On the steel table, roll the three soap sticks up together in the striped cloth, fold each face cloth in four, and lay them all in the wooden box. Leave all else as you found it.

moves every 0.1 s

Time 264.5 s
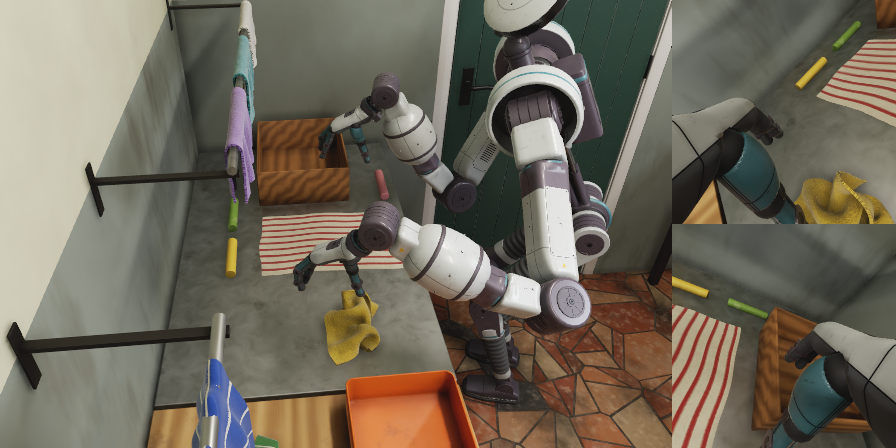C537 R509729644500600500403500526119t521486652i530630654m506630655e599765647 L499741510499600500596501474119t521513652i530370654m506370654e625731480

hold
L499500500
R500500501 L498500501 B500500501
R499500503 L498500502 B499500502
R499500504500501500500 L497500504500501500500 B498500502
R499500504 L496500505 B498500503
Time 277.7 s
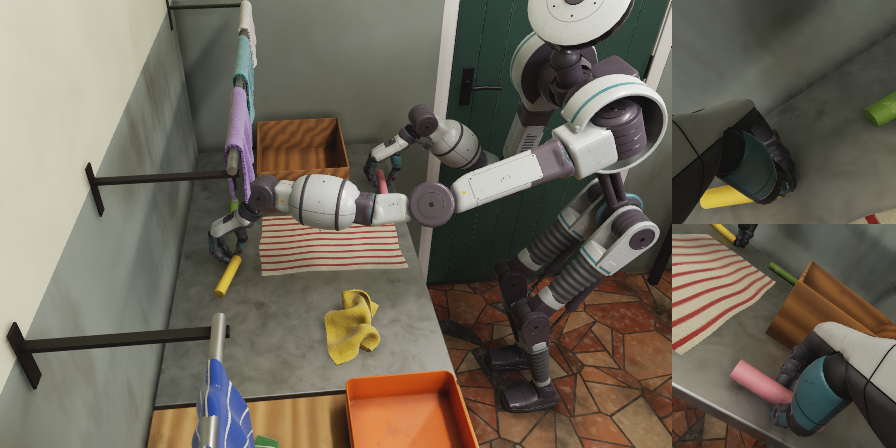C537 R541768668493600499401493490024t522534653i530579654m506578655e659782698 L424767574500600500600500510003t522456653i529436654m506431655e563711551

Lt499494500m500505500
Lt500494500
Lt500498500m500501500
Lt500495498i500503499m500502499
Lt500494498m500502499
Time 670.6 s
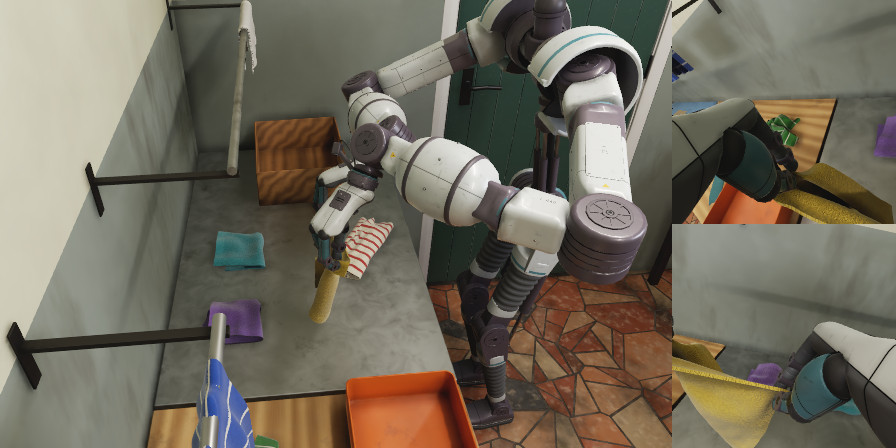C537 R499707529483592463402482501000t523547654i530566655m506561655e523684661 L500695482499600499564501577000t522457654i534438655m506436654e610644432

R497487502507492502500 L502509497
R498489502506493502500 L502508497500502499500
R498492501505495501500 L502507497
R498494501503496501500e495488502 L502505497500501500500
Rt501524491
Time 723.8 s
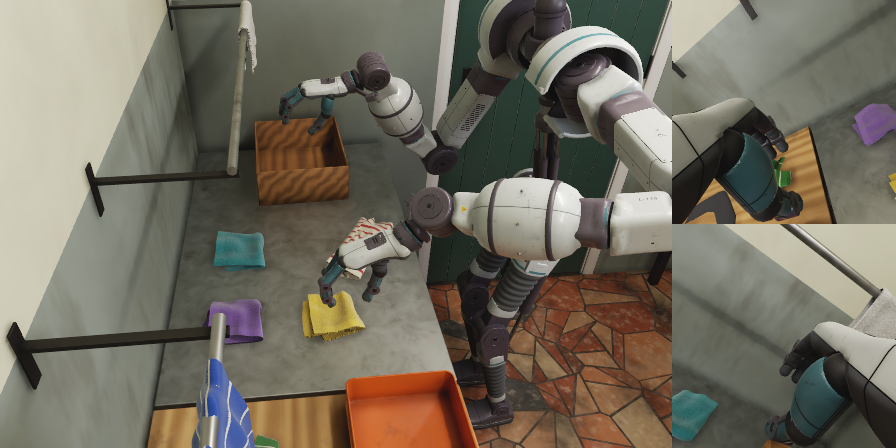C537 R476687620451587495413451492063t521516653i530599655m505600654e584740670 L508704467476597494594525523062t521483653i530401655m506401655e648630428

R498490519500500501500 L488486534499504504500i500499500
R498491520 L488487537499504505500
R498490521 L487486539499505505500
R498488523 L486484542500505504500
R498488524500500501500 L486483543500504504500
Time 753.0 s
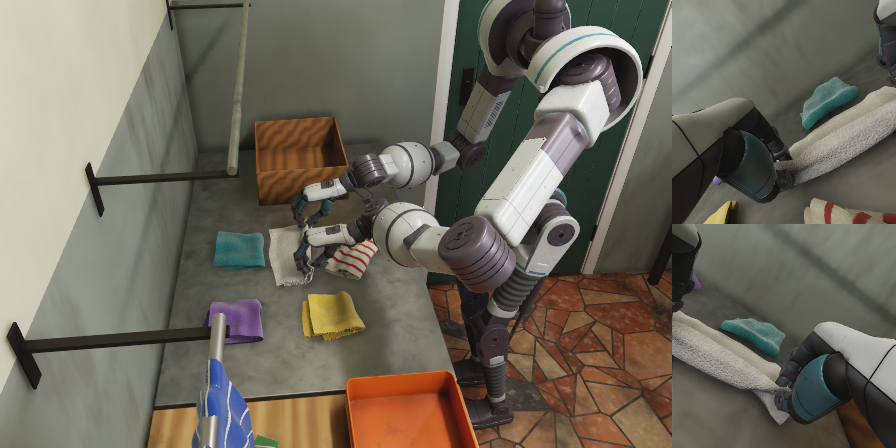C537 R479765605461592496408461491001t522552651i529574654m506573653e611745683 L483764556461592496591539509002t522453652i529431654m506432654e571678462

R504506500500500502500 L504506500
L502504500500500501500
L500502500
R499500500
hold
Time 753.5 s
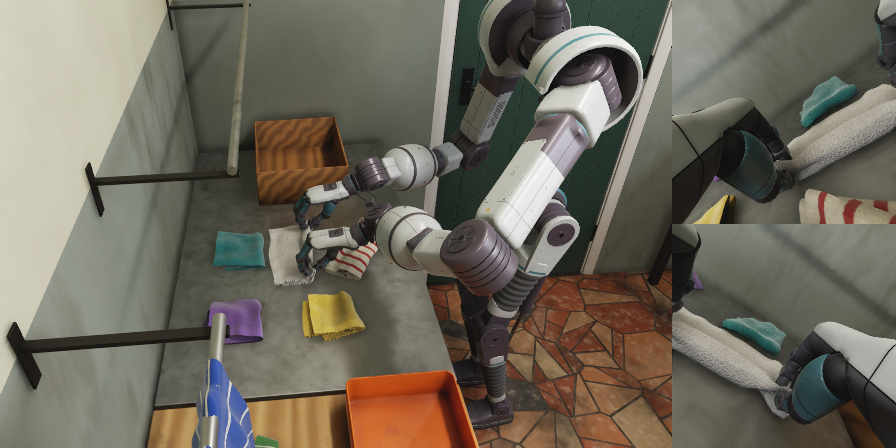C537 R480767605460591496409459491001t522552651i529574654m506573653e614745683 L484765556459591496591541509002t521453652i529431654m506432654e571679462

hold
hold
R501500500500500501500 L501500500499500501500
R503500500500500503500 L503501500499500503500
R505501501500500504500 L505501500500500504500
R506502501500500505500 L506501500500500505500
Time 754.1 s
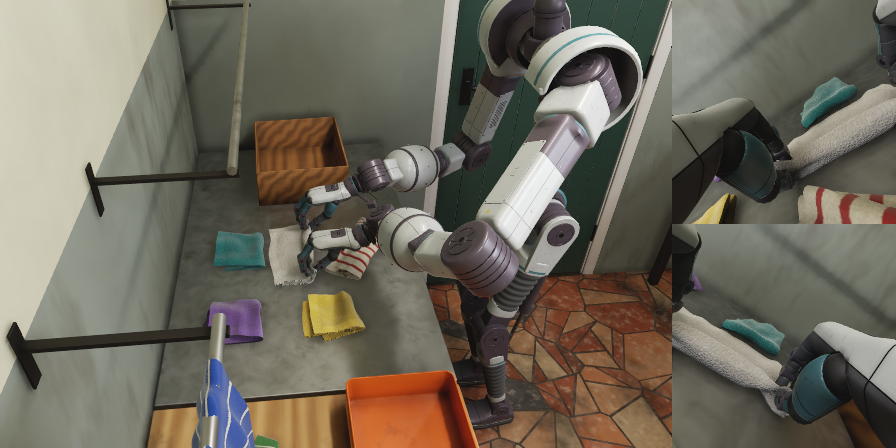C537 R481767605457590496410456491001t522552651i529574654m506573653e616746683 L485766556456590495589544509002t522453652i529430654m506431654e572681462

R506502500499500505500 L506501501499500505500
R506502500499500505500 L506502501499500505500
R505501501500500505500 L504501501499500505500
R503501501500500504500 L503502500500500504500
hold
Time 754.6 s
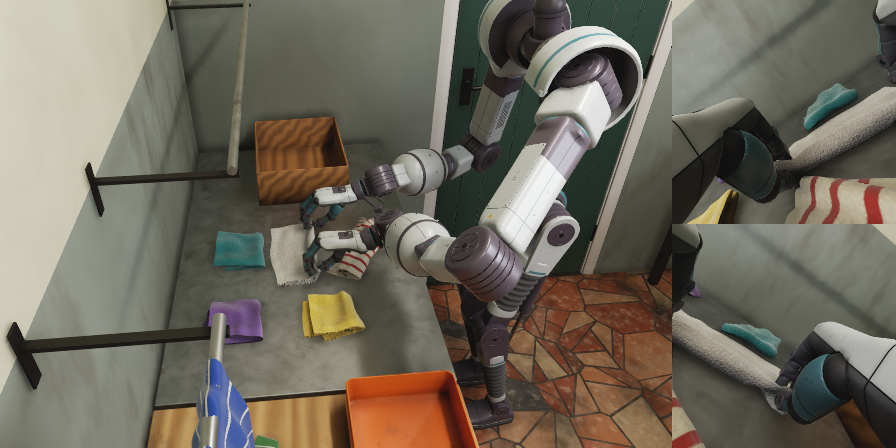C537 R484767605449586495414449491001t522552651i529574654m506573653e623747682 L488766557449586494585551509002t522453652i529430654m506431654e575684463

hold
L500500500
hold
Lt502487495i500511496
Rt501503499i500497499m500503500 Lt501495498i500504498m500498500
R501499500t500487501i500508500m500511501 L500499500t500510501i500490500m499487501
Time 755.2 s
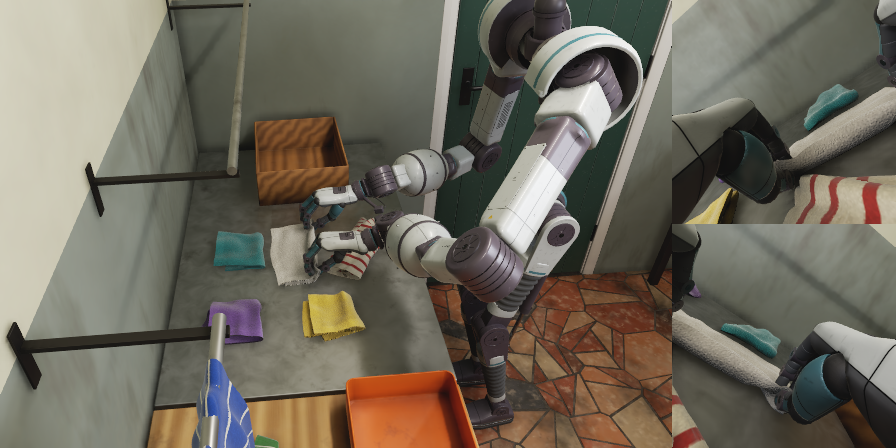C537 R484768605449586495415449492003t522551651i530575654m506575653e624747682 L488766556448586495585552509004t522453652i530430654m506429654e575684463

R501498500t500475502i500515501m500516501 L501498500t500520501i500482500m500486500
R502497500t500474502i500516501m500513501 L502497500t500522501i500480500m500485500e498496499
R502497500t500478501i500509501 L502496500t500513500i500488500m500489500
R503498501t500483500i500503500 L502497501
R502498501t500485500 L502497501
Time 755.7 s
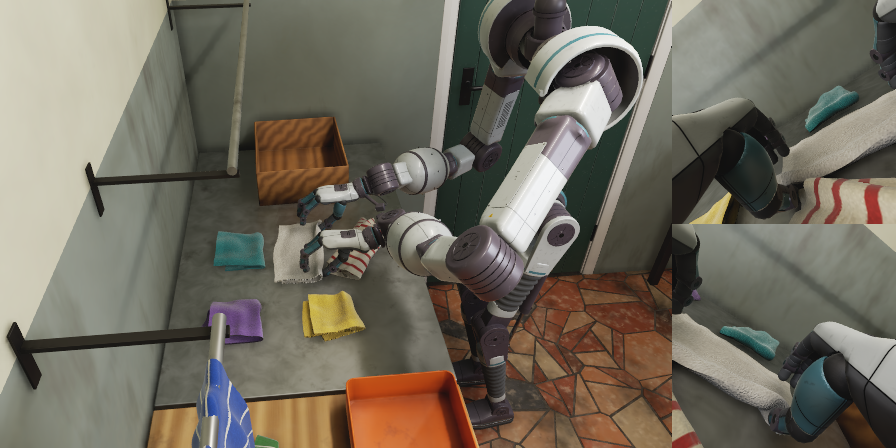C537 R485765606449586495415449492044t522526652i530591655m506590655e624746682 L489764557449586495585552509044t522474653i530410654m506410654e575683462

R502498500 L502496501
R502497500 L502494500
R503497500500500499500t500494501 L502495500500500499500
R503496501500500498500 L502494500500500498500
R503494501500500498500t500499502 L503493501500500497500
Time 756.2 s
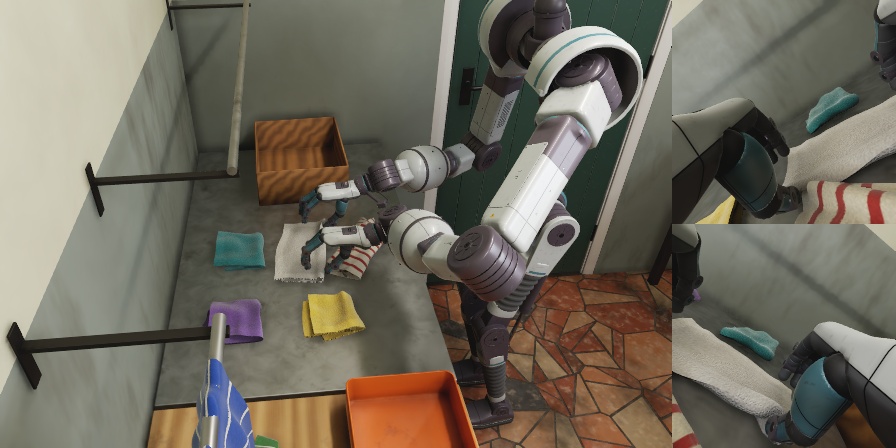C537 R486763606451587495414450492053t521517653i530591655m506590655e624746683 L490762557450587495586550509045t521475653i530410654m506410654e575682461

R502492500500500497500t500502501 L502492501500500497500
R501490500501500496500t500505501e489498505 L501491500500500497500
R500487500501500495500t500507500e485497506 L500487500501500495500
R499483500501500494500t500506499e482497504 L499483500501500494500
R498478499500500493500e478497501 L498478500501500492500
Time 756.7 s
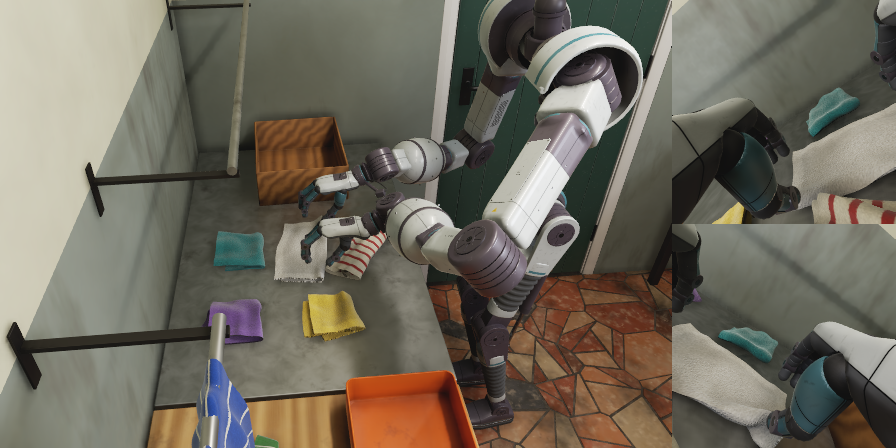C537 R487756606458591496410458491045t522525653i530591655m506590655e618745685 L491755557457590495590543509045t521475653i530409654m506410654e574677459

R499477499501500491500 L499477500501500491500
R499479500501500492500 L499478500501500492500e494481495
R499484500501500494500 L499484500501500494500e494484497
R500491500500500496500 L499491500
L500496501500500499500
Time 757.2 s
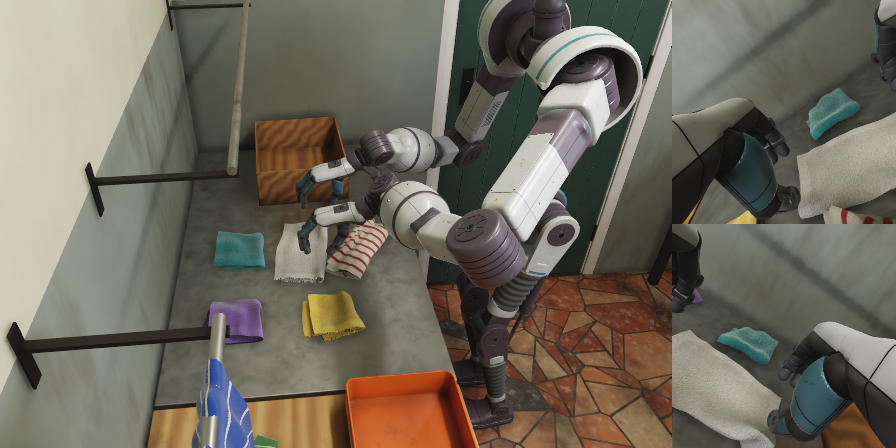C537 R487748606468595497406468491045t522525653i530591655m506590655e608744684 L491747557467594496594533510045t521475653i530409654m506410654e572669457

hold
hold
R496500501500501499500 L493500500500500498500
R491501501500502497500 L487501500500501497500
R487503502500503495500 L481502500501502495500
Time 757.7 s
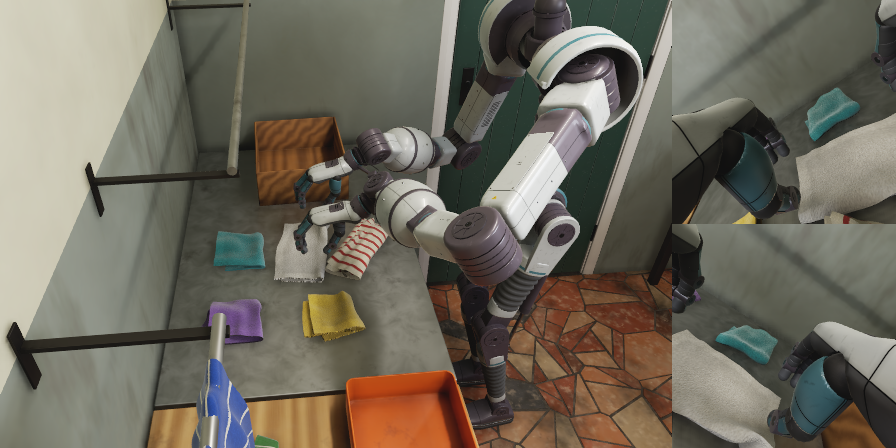C537 R485749606470596497405470493045t522525653i530591655m506590655e606744683 L488747557470595496595530509045t521475653i530409654m506410654e571668458

R484504502501504494500 L477503500501502494500
R483504503501504493500 L474503501501502493500e486490508
R482505503500504493500 L474504501501502493500e484489509
R482505503500504492500 L475505501501502492500e485490509
R483507502500504492500 L476506501501502492500e485492510
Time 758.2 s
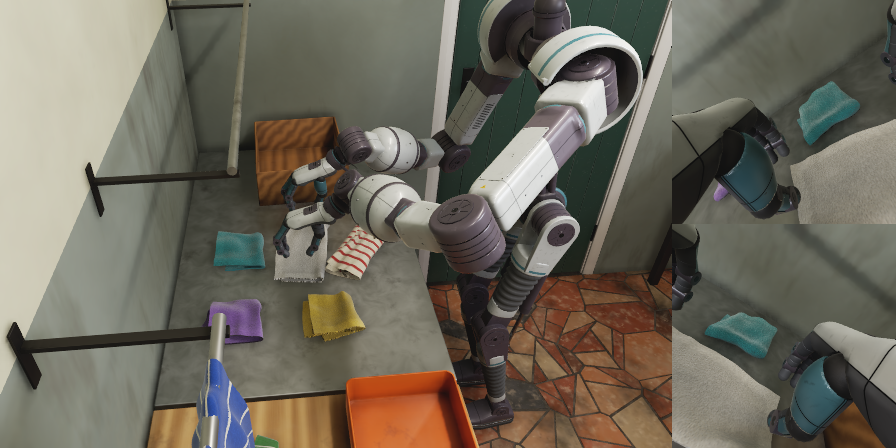C537 R476752608484599500401484500045t522525653i530591655m506590655e596743676 L475750558483599499598517505045t521475653i530409654m506410654e564664461

R484506502500503492500 L477504501501502493500
R486508502500502492500 L481507500501502492500
R488509502501501492500 L486509500501501492500
R490511501500501492500 L489510500500500492500
R491514500500500492500 L491514501500500492500
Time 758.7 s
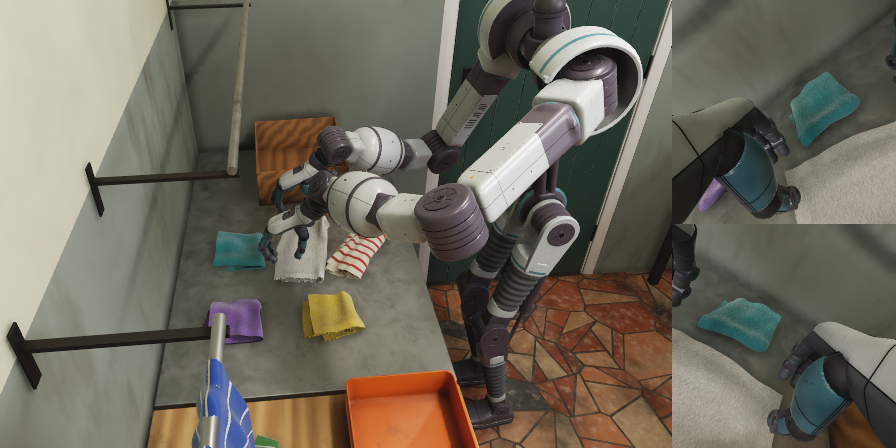C537 R470757608498600500400498503045t522525653i530591655m506590655e586741671 L467755558498600499600502503045t521475653i530409654m506410654e557661467

R493517500500500492500 L492517500501500492500
R494517500500500493500 L494517499501500493500e491501510
R496515500500500496500 L497515500500500496500e493501509
R498513500 L499512500
R500510500499500500500 L500511500
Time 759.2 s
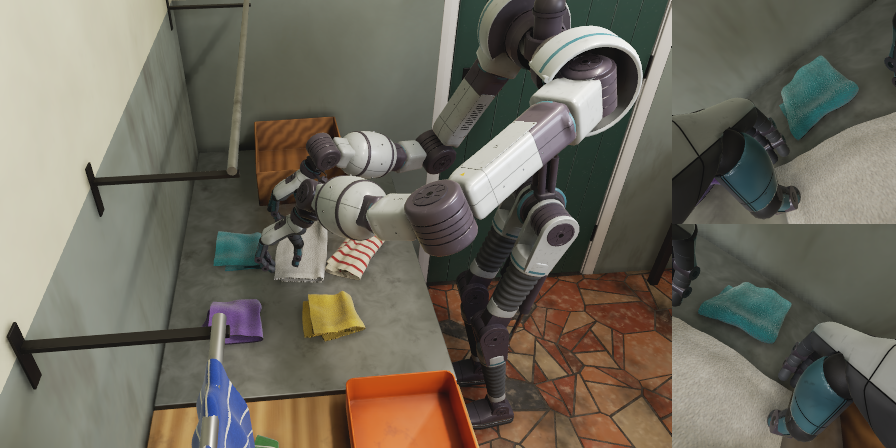C537 R468765608507600500400507502045t522525653i530591655m506590655e583739668 L465763558507600500600493503045t521475653i530409654m506410654e553662472

R501510500 L501510500500500500500
R500509500500500500500 L500509500
R500508500 L499508500
R500507500 L500507500
R501506500 L500505500
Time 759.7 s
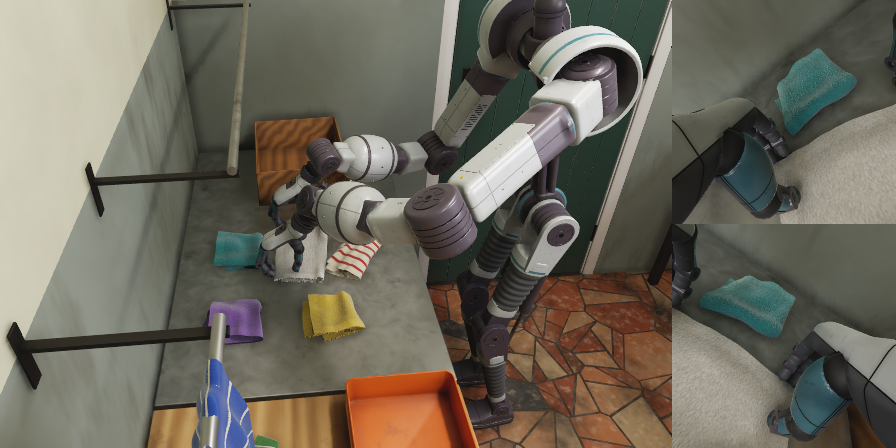C537 R468769608507600500400507502044t522525653i530591655m506590654e584740668 L465767558507600500600493503045t521475653i530409654m506410654e553665473

L500503499
R501503500
R500503500i500499500 Lt500499500i500499500
Lt500496500i500501500m500501500
Lt500492500i500504500m500502500
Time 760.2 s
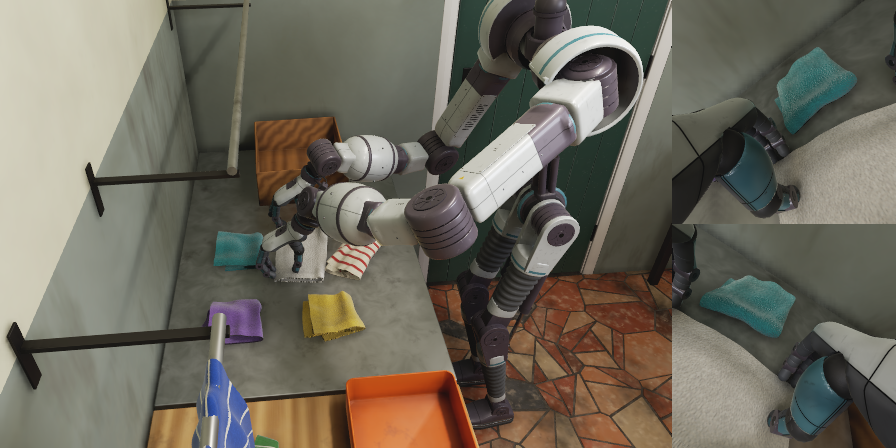C537 R468769608507600500400507502044t522525653i530590655m506590654e584740668 L465768558507600500600493503042t522473653i530410654m506410654e553666473

Rt500501500i500498500m500499500 L500500500t501488498i500507499m500504499
Rt500504500i500495500m500496500 Lt501483496i500511498m500507498
R502502500i500495500 L501500500t501483496i500511498m500507499
R503502500t500504500i500495500m500496500 L502500500t501488497i500509498m500506499
R504502500t500504500i500495500m500496501 L503500500t500492499i500507499m500505500
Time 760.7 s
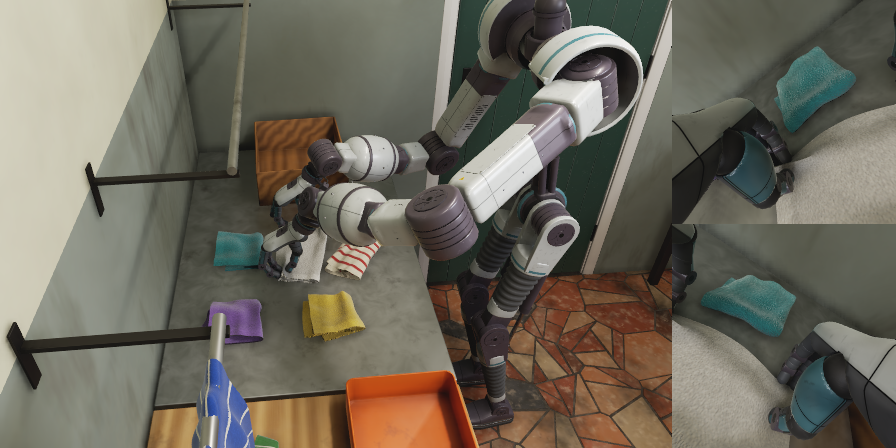C537 R469769608507600500400507502034t522529653i529584655m506585654e585740668 L466768558507600500600493503009t523451649i530424652m506419653e554666473

R504502500t500504500i500495500m500496501 L504500500t500495499i500505499m500505499
R504502500t500503500i500495500m500496500 L504500500t500495499i500505499m500505499
R504502500t500503500i500495500m500495500 L503500500t500495499i500505500m500505500
R504502500t500503500i500495500m500495500 L503499500t500494499i500506499m500504500
R504502501t500503500i500494500m500496500 L503499500t500493498i500507499m500504500
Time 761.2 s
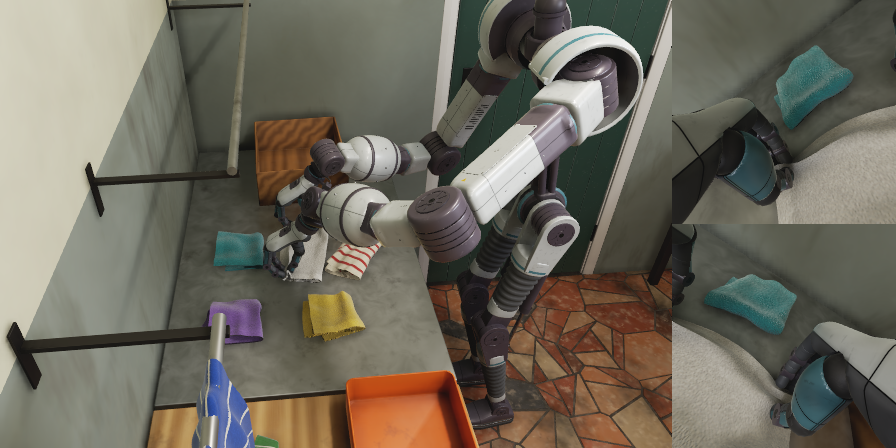C537 R471769608507600500400507502021t522535653i529576655m506577654e586741668 L468768558507600500600493503003t523449650i530427652m506425653e555666472

R504502501t500504500i500494500m500496500e502501505 L503499500t500491497i500508498m500505499
R504502501i500494499m500496500 L503500500e499497499
R504502501t500504500i500494499m500496500 L503500500t500490497i500508498m500504499
R503501500t500503500i500495500m500496500 L502498500m500504499
R503502500t500503500m500496500 L503500500t500489497i499509497m500505499
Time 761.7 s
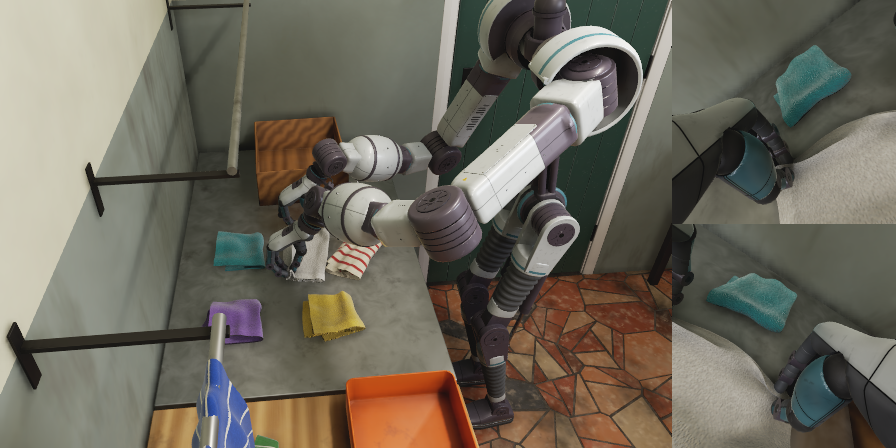C537 R472769608507600500400507502009t522540653i530567655m506571654e587741670 L470767558507600500600493503002t523450650i530428653m506427653e555665471

R502501500t499503500i500496500m500496500 Li499510497
Rt499504500i500495499m500496500 Lt500488496m501505498
Rt500504500i500494499m500495500 Li500511496m501505498
Rt500505500m500495500 Lt501487495m501506498
Rt500501500m500494500
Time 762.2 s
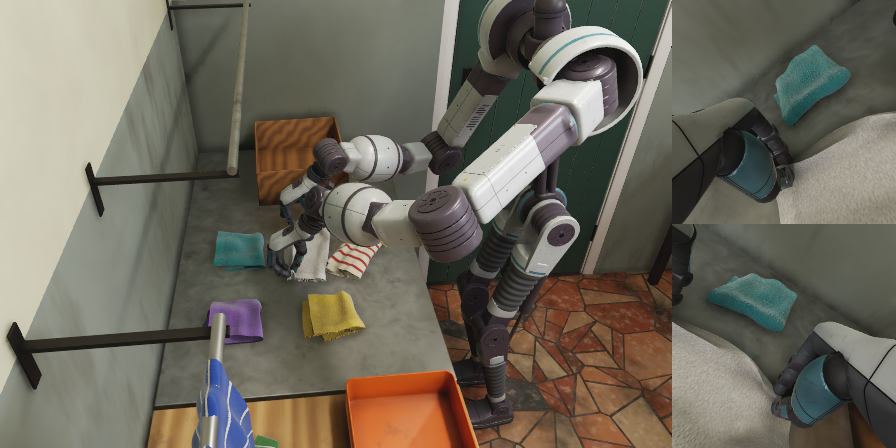C537 R473769608507600500400507502003t522541654i530564655m506566655e587741670 L470767558507600500600493503001t523450651i530428654m506428654e555665471

Rt500503499i500498499m500496499
Rt500512497i500493498m500496498
Rt501520494i499488495m501495496
Rt502525492i499484494m501493496
hold
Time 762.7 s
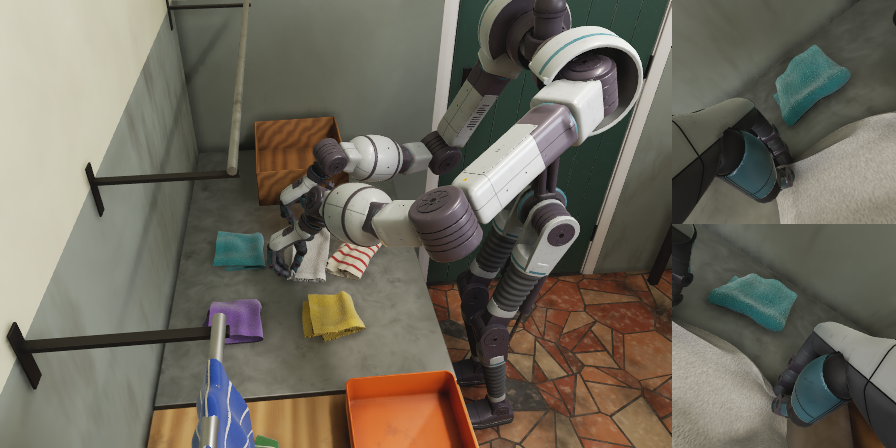C537 R473769608507600500400507502000t522544653i530563655m506564654e587741670 L470767558507600500600493503001t523450651i530428654m506429654e555665471

hold
Rt502523492i499484493m500493497
hold
hold
R502500501 L501497500
R503496501500500501500 L502493500
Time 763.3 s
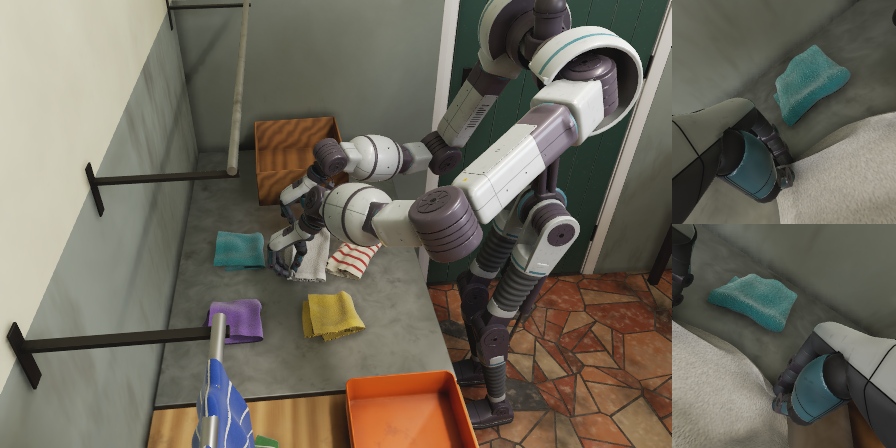C537 R473768608507600500400507502000t522546653i529563655m506562654e587741670 L470767558507600500600493503001t523450651i530428654m506429654e555665471

R504492501t502522492 L503490500500500501500
R504489500500500501500 L504488500500500502500
R504487500500500502500 L505487500
R504487500 L504488500500500501500
R504490500 L504490500500500501500
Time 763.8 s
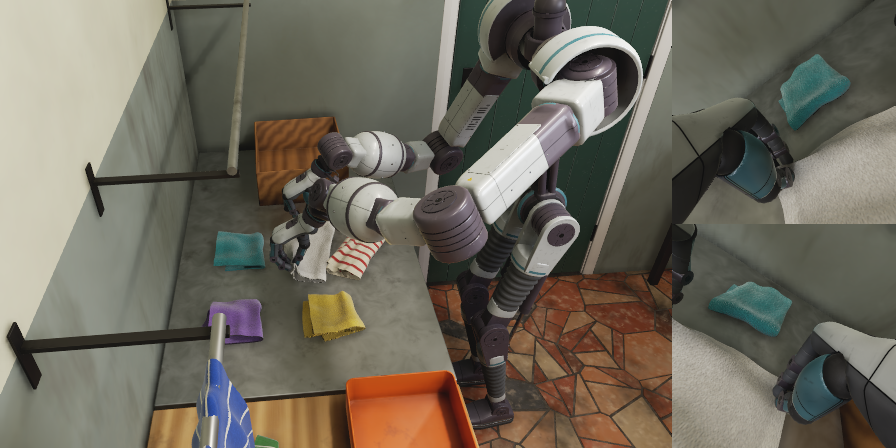C537 R475763608504600500400504502000t520550652i529562654m506559652e589742671 L472761558504600500600496503001t523450651i530428654m506429654e557663468

R502493500500500501500 L502493500
R501496500 L501496500
Ri500489494m500499498
Rm500499498
Rt502511496i500492496m500501500
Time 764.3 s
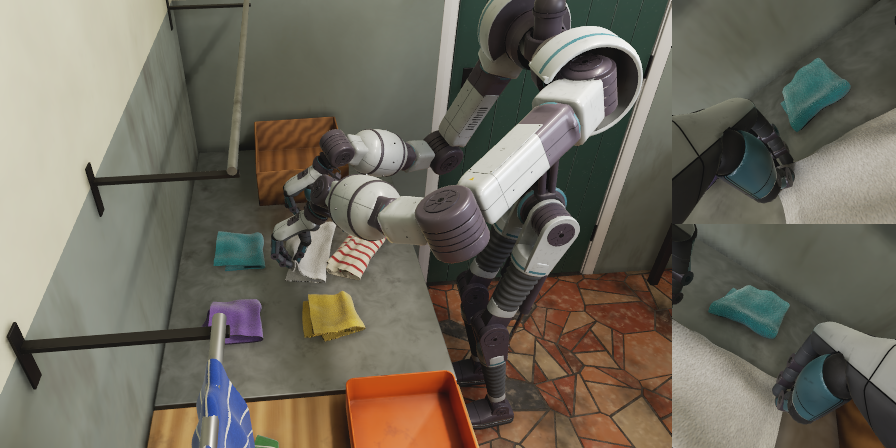C537 R476761608503600500400503502000t521552652i530563654m506560652e589742671 L473759558504600500600496503001t523450651i530428654m506429654e557662467

Rt501505498i499495498m500502501
R500501499t501497499i500503500m500508502
R499501499t500482502i501516502m499521504
Rt500476502i501524502m499525502
R498500499500500501500t500477501i500526501m501516500
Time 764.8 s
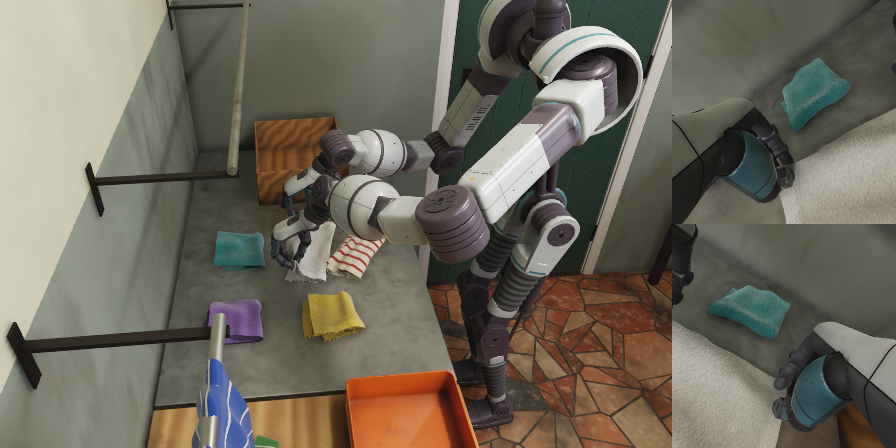C537 R475761608503600500400503502022t521536653i531578656m505580655e589742671 L473759558504600500600496503001t523450651i530428654m506429654e557662467

R498501499t500487500i499514499m501512499
R498501499500500501500
R498501499500500502500t500499500m500504500
R498501499
Rt501501500i500499500
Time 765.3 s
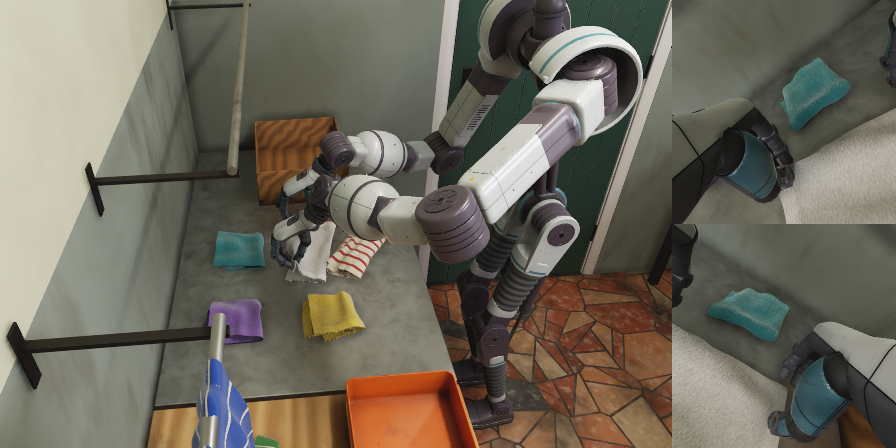C537 R474761607501600500400501502047t521524653i530592655m506591654e589742670 L473759558504600500600496503001t523450651i530428654m506429654e557662467

R498501500500500501500
R498502500
R499503500500500501500
R499503500
R499503500500500501500
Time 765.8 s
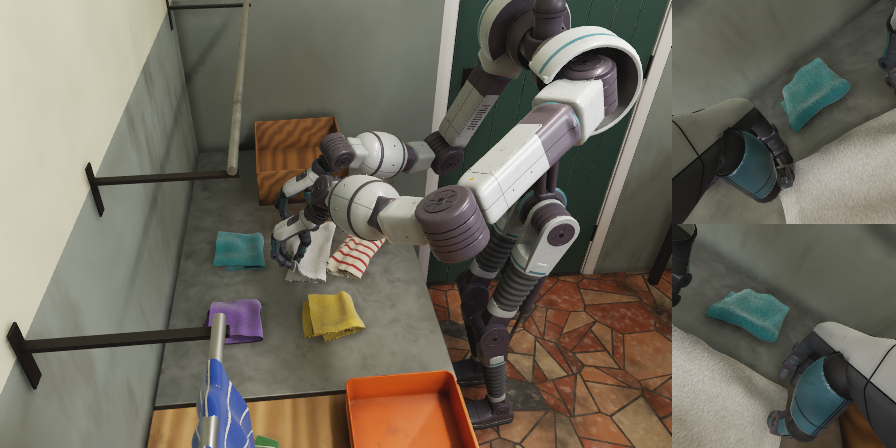C537 R473762607499600500400499502046t521525653i530591655m506591654e589742671 L473759558504600500600496503001t523450651i530428654m506429654e557662467

R499504500
R499505500
R499505500
R500505500
R501507500
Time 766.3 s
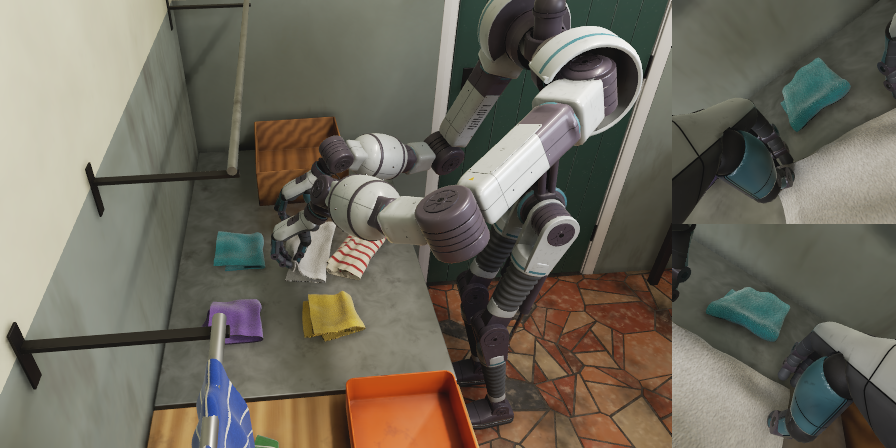C537 R473764607499600500400499502046t521525653i530591655m506591654e590742671 L473759558504600500600496503001t523450651i530428654m506429654e557662467

R500509500
R500510500
R500510500
R500508500
R500505500
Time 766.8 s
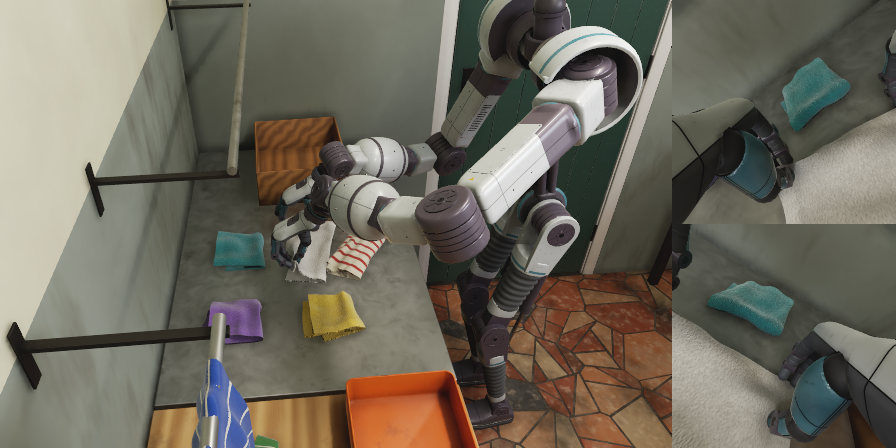C537 R473769607499600500400499502046t521525653i530591655m506591654e591743671 L473759558504600500600496503001t523450651i530428654m506429654e557662467

R500504500
hold
Rt500500501
hold
Rt500501501i500497500m500498500
R501503500501500501500t500504500i500494500m500495500
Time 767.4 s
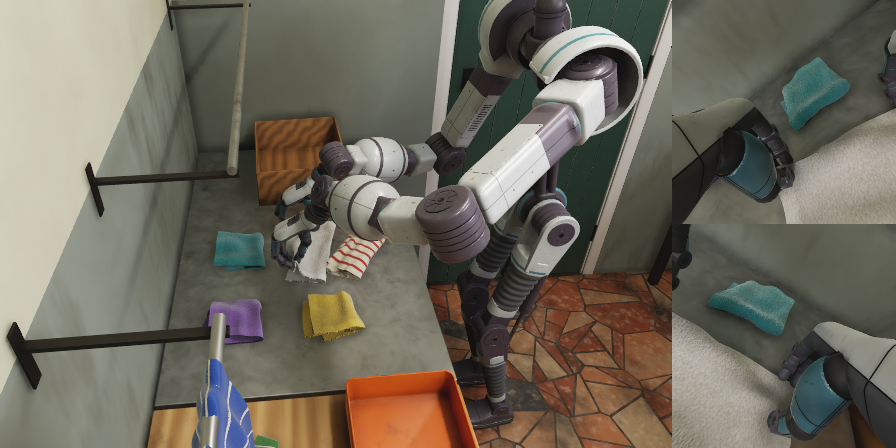C537 R473769607499600500400499502044t521525654i530589655m506590654e591742670 L473759558504600500600496503001t523450651i530428654m506429654e557662467

R502504501t500506500i500494500m500495500
R503504501i500494500m500495500
R503503501t500505500i500494500m500495500
R503504500t500505500i500493500m500495500
R503504500t500505500i500493500m500495500
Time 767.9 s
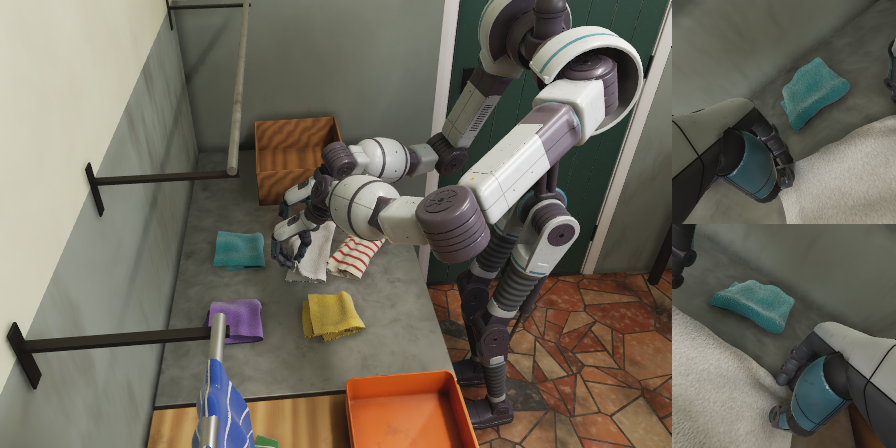C537 R474769607499600500400499502029t521532654i530580655m506582654e592743671 L473759558504600500600496503001t523450651i530428654m506429654e557662467

R504504501t500505500i500493500m500495500
R504504501t500506500i500492499m500495500
R504504501500500500500t500506500i500492499m500495500
R504503501t500506500i500493500m500495500
R503503501500500499500t500506500i500495500m500495500
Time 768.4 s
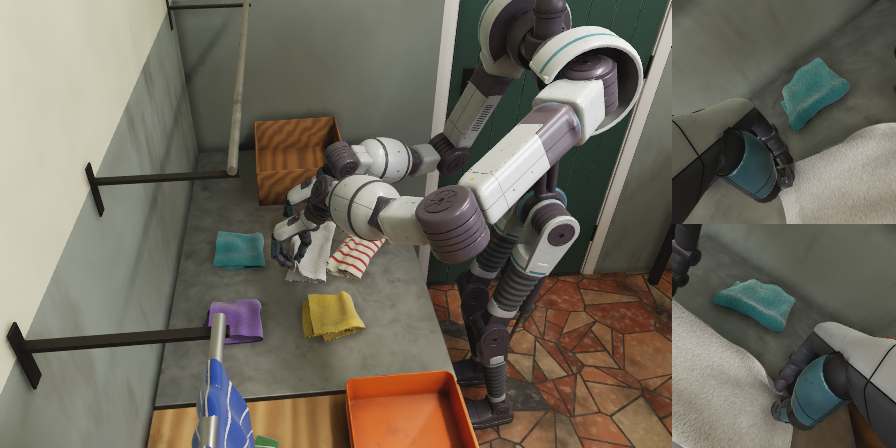C537 R476769607499600500400499502012t521540654i530570656m506574654e594743671 L473759558504600500600496503001t523450651i530428654m506429654e557662467

R503503501t500506499i499493499m500495500
R503503500t500506500i499492499m500495500
Rt500507500i500492499m500495500
Rt500501500i500498499m500494500
R502504501m500493499
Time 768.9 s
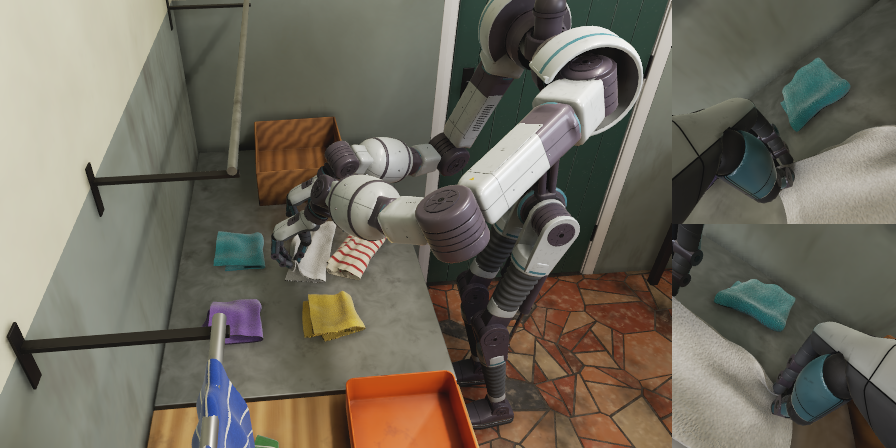C537 R477769607499600500400499502006t522541655i530567656m506568656e594743671 L473759558504600500600496503001t523450651i530428654m506429654e557662467

Rm500492499
Rt500508498i500494498m500497498
Rt500517495i499489496m501496497
Rt501524492i499484494m501494496
R500504500t502526491i499484493m501492496
hold
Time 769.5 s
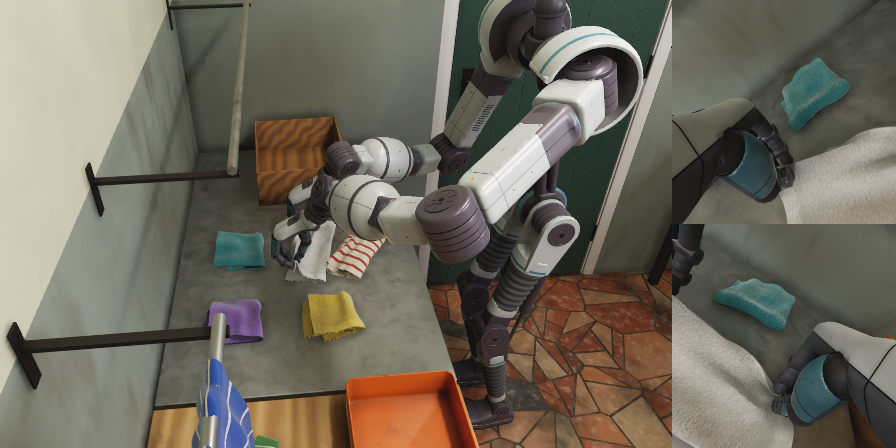C537 R477769607499600500400499502001t522544654i530565655m506565654e595744671 L473759558504600500600496503001t523450651i530428654m506429654e557662467

hold
Ri499484494
hold
hold
R501501501
R503497501e498499503
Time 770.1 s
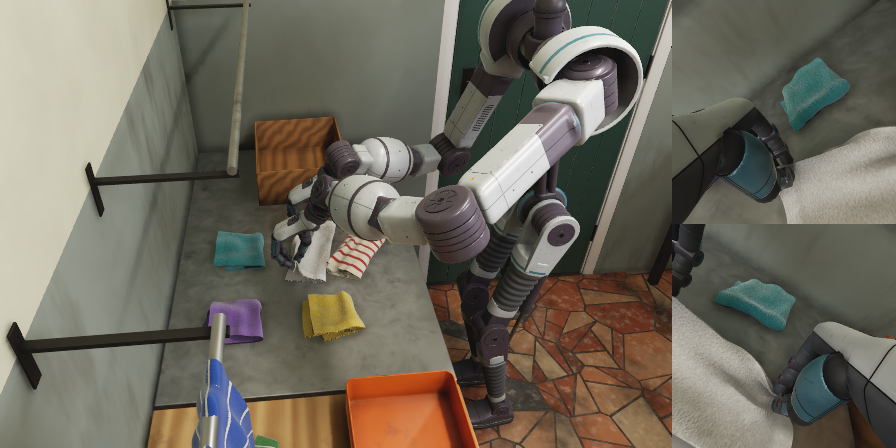C537 R478768607500600500400500502000t522544654i529565655m506564654e594744671 L473759558504600500600496503001t523450651i530428654m506429654e557662467

R504493501
R504489500
R504487500i500484493
R504487500
R504490500500500499500
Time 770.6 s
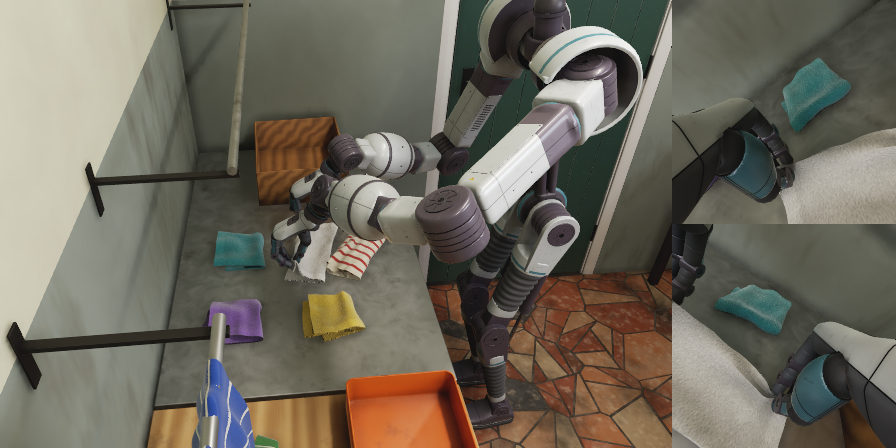C537 R480762607499600500400499502000t522544654i531564655m506564654e594743672 L473758557504600500600496503001t523450651i530428654m506429654e557662467

R503493500
R501497500
hold
hold
R500496500 L500496500
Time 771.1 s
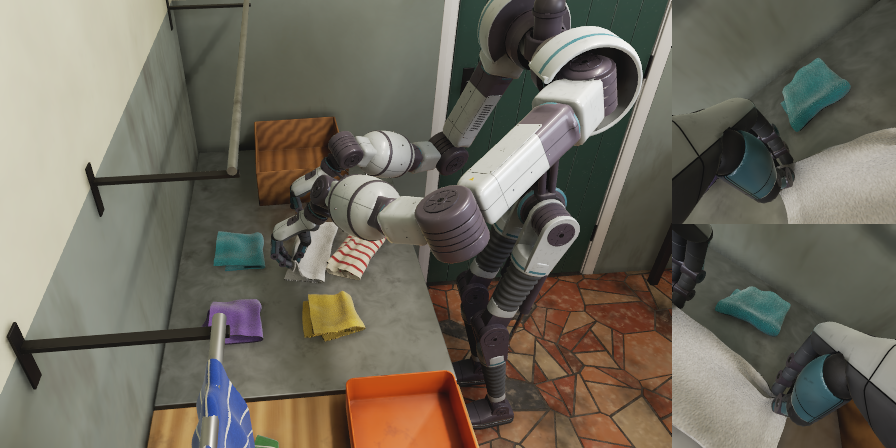C537 R480761607500600500400500502000t522544654i532564655m506564654e594743672 L473758558504600500600496503001t523450651i530428654m506429654e557662467

R499491501 L500491501500500501500e499494499
R497485501 L499486501e499491498
R496483501500499500500 L500484501500499501500e500491498
R495480502 L500481501e500491497
R494478502500499501500 L499478501500499501500e500490497
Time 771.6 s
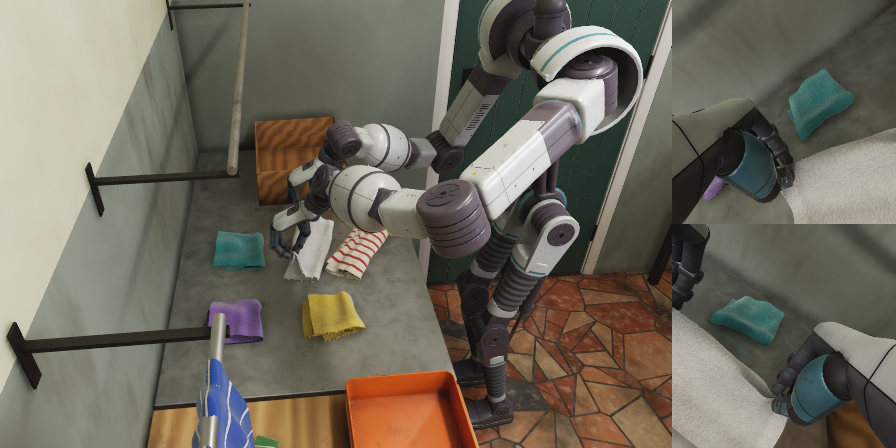C537 R478752608500600500400500501000t522544654i532564655m506564654e590742672 L472750558502600500600498504001t523450651i530428654m506429654e557658466

R494479502500498501500 L499479501e499491497
R493478502 L498478502500500501500e499490497
R492478502500499500500 L497478501500500501500
R491478501500499500500 L497479501500499501500
R490479501500498501500 L496480501500499501500
